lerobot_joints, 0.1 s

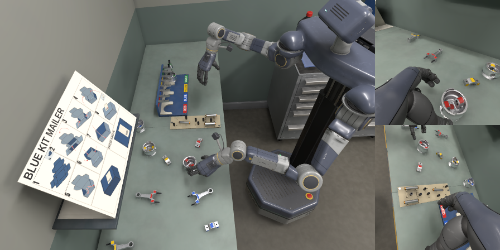R joints 74 81 -56 97 86 -103 -6, 422 -367 242, -24 -11 -97, 87 41 -26, 96, tips 15 -12 123, 21 106 124, 4 106 125, -13 107 122, -28 104 102. L joints 19 47 -56 75 19 -52 80, 668 22 79, 27 -61 -75, -91 -41 0, 77, tips 15 -1 125, 24 -93 125, 6 -94 125, -10 -40 66, -21 -39 59. Torso joints 590. Base. Camera 813 586 1074, -14 -62 -77, -94 33 -9
{"right_j1.pos": 73.8, "right_j2.pos": 80.5, "right_j3.pos": -55.8, "right_j4.pos": 96.7, "right_j5.pos": 85.8, "right_j6.pos": -102.8, "right_j7.pos": -6.2, "right_grip.pos": 100, "right_thumb_x.pos": 14.9, "right_thumb_y.pos": -12.0, "right_thumb_z.pos": 123.1, "right_index_x.pos": 21.1, "right_index_y.pos": 105.6, "right_index_z.pos": 124.2, "right_middle_x.pos": 4.0, "right_middle_y.pos": 106.3, "right_middle_z.pos": 125.3, "right_ring_x.pos": -12.5, "right_ring_y.pos": 106.7, "right_ring_z.pos": 121.6, "right_little_x.pos": -28.1, "right_little_y.pos": 104.4, "right_little_z.pos": 102.2, "left_j1.pos": 18.8, "left_j2.pos": 46.8, "left_j3.pos": -56.4, "left_j4.pos": 74.9, "left_j5.pos": 18.6, "left_j6.pos": -51.9, "left_j7.pos": 80.4, "left_grip.pos": 81, "left_thumb_x.pos": 15.2, "left_thumb_y.pos": -1.0, "left_thumb_z.pos": 125.0, "left_index_x.pos": 23.7, "left_index_y.pos": -93.0, "left_index_z.pos": 124.8, "left_middle_x.pos": 6.4, "left_middle_y.pos": -93.7, "left_middle_z.pos": 125.3, "left_ring_x.pos": -10.0, "left_ring_y.pos": -39.9, "left_ring_z.pos": 65.7, "left_little_x.pos": -21.3, "left_little_y.pos": -38.8, "left_little_z.pos": 59.4, "t1.pos": 589.9, "forward.pos": 0.0, "left.pos": 0.0, "turn_left.pos": 0.0}

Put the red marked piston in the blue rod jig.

{"right_j1.pos": 73.8, "right_j2.pos": 80.5, "right_j3.pos": -55.8, "right_j4.pos": 96.7, "right_j5.pos": 85.8, "right_j6.pos": -102.8, "right_j7.pos": -6.2, "right_grip.pos": 100, "right_thumb_x.pos": 14.9, "right_thumb_y.pos": -12.0, "right_thumb_z.pos": 123.1, "right_index_x.pos": 21.1, "right_index_y.pos": 105.6, "right_index_z.pos": 124.3, "right_middle_x.pos": 3.9, "right_middle_y.pos": 106.3, "right_middle_z.pos": 125.3, "right_ring_x.pos": -12.6, "right_ring_y.pos": 106.7, "right_ring_z.pos": 121.6, "right_little_x.pos": -28.2, "right_little_y.pos": 104.3, "right_little_z.pos": 102.2, "left_j1.pos": 18.2, "left_j2.pos": 46.5, "left_j3.pos": -56.3, "left_j4.pos": 74.2, "left_j5.pos": 17.5, "left_j6.pos": -51.0, "left_j7.pos": 81.2, "left_grip.pos": 81, "left_thumb_x.pos": 15.3, "left_thumb_y.pos": -0.3, "left_thumb_z.pos": 124.9, "left_index_x.pos": 23.7, "left_index_y.pos": -93.2, "left_index_z.pos": 124.5, "left_middle_x.pos": 6.2, "left_middle_y.pos": -93.1, "left_middle_z.pos": 125.3, "left_ring_x.pos": -10.1, "left_ring_y.pos": -40.0, "left_ring_z.pos": 65.7, "left_little_x.pos": -21.1, "left_little_y.pos": -38.8, "left_little_z.pos": 59.2, "t1.pos": 590.0, "forward.pos": 0.0, "left.pos": 0.0, "turn_left.pos": 0.0}
